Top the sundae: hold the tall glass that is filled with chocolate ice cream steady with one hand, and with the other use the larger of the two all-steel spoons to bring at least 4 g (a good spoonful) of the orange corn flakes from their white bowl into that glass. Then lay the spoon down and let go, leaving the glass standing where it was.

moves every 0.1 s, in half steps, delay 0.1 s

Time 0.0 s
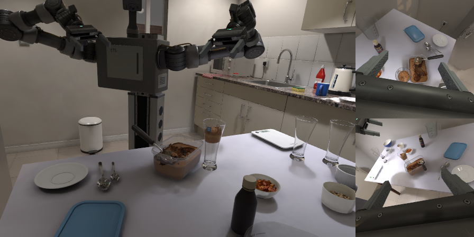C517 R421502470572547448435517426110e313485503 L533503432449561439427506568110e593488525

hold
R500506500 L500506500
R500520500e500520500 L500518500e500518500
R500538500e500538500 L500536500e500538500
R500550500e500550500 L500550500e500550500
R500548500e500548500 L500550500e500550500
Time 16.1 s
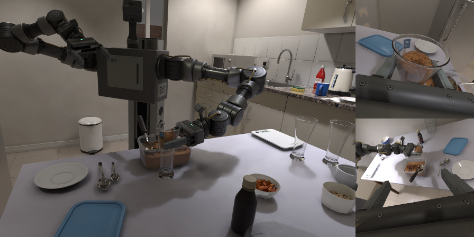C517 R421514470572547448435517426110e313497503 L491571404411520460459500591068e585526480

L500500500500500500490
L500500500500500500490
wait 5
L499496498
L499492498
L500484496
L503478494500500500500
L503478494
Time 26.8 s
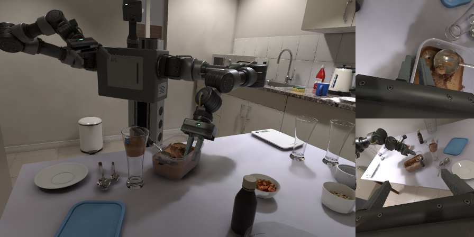C517 R421514470572547448435517426110e312498503 L516586405472582450413500549017e584520477

R433500481 L506460515
R415500477 L502436521499498498500
R408500476 L494424528501496497500
R421500479 L469434528504490498500
R443498483 L436456525505480497500e454452430
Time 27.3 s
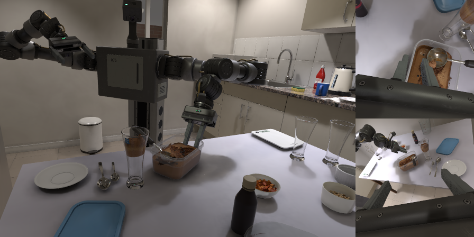C517 R403514464572547448435517426110e301507514 L516573410473582449412500547028e585519479

R467500488 L407478520505472497500e418428392
L392488514504470495500e387404377
L388494512503468496500e357388379
L390496506499466498500e324372394
L393500503493466499500e300374414
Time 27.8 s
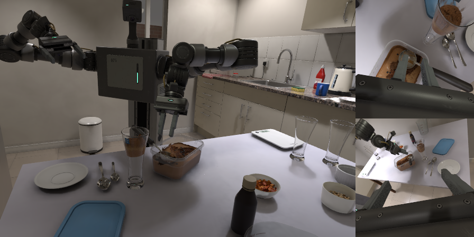C517 R397514462572547448435517426110e297510519 L492569414487584447403501525028e564501456

L392504496490466498500e275386434
R498500501 L390508493488464499500e262414457
L391512490488464499500e260438483
L394518493488462499500e272466501
L395522494489460501500e292494513
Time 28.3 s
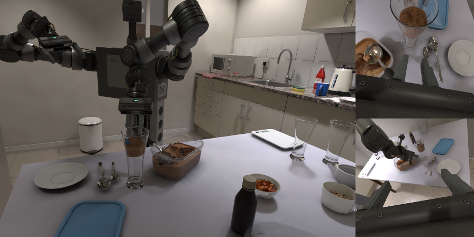C517 R397514462572547448435517426110e297510519 L466571412505579439400503495028e510476441

L398528495492458502500e311508528
R502500499 L402532495495460503500e338524532
L417530497495466503500e375536525
L441524500497474504500e422536514
L469514501499484503500e457522509
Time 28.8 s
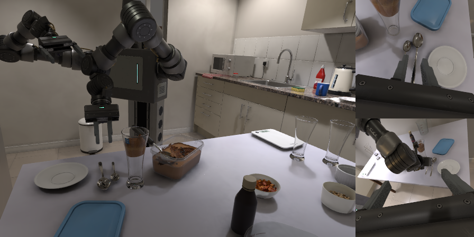C517 R397514462572547448435517426110e297510519 L443578410525575439407501464028e467479445

L487506500
hold
hold
hold
L503510496
L505526493
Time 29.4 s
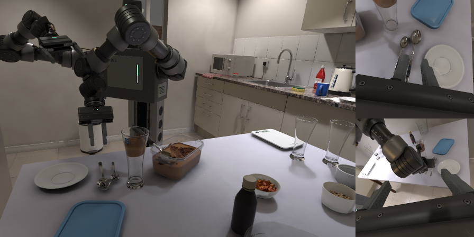C517 R397514462572547448435517426110e297510519 L440579410527576440409500459028e461482447

L509550486
L510568481
L510576476
L510570476
L510556481
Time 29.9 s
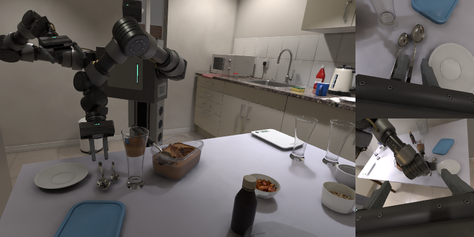C517 R397514462572547448435517426110e297510519 L443593406527576441409500459028e461492442

L508538485
L505522488
L503514494
hold
hold
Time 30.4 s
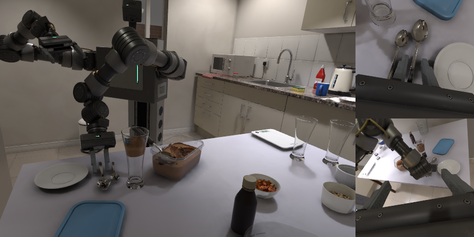C517 R397514462572547448435517426110e297510519 L444601403527576440409500459028e461500440

hold
L500500500500502500472
hold
hold
hold
hold
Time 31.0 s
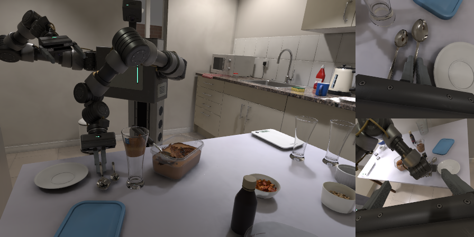C517 R397514462572547448435517426110e297510519 L444601403526576440408500460008e462500440

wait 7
L500496500
L500490500e496490505
L500476500e498476508
L500460500
L502448499
L502442499
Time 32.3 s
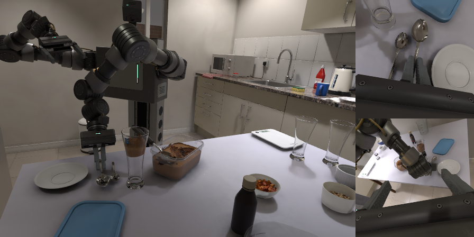C517 R397514462572547448435517426110e297510519 L444597403526576440408500460007e462496441

L500448500
L498460501
L500476500
hold
hold
